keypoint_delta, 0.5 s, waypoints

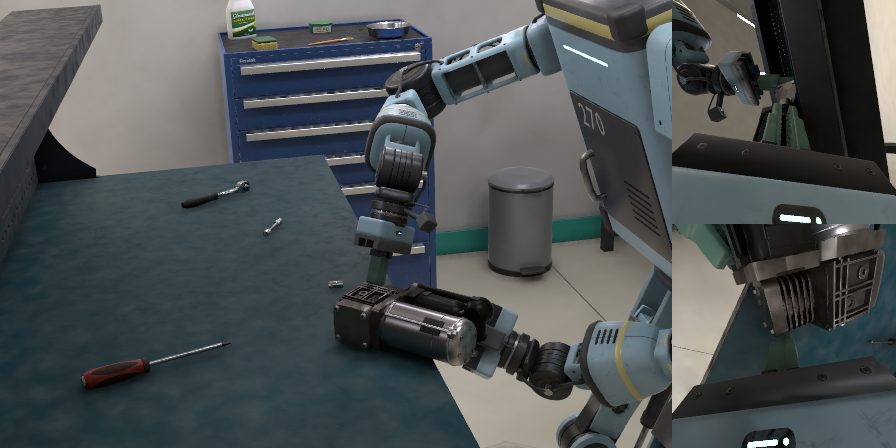R 26 660 1465, -26 91 -33, -52 -42 -74, 0. L 125 690 1428, -88 -38 28, -47 74 -49, 9. Base. Camera 697, -2 34 94, 100 5 0

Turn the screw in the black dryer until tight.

R500500500 L499501498498489479501514521 B500500500
